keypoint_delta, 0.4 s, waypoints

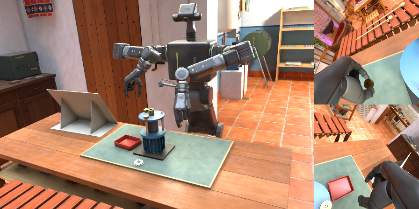R -152 388 1270, 0 100 0, -100 0 -4, 21, tips 15 22 124, 15 71 125, 6 44 74, -10 40 66, -22 39 60. L 67 488 1102, 1 100 0, 18 0 98, 9, tips 15 -30 124, 16 -65 125, 7 -44 67, -10 -42 59, -22 -40 54. Base. Camera 1519, -2 33 94, 100 7 0

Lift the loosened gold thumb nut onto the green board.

R534514474495500490506500511t500500500i500500500m500500500r500500500l500499499 L519549482501500489493500511t500493498i500508498m500499499r500500499l500499499 B500500500
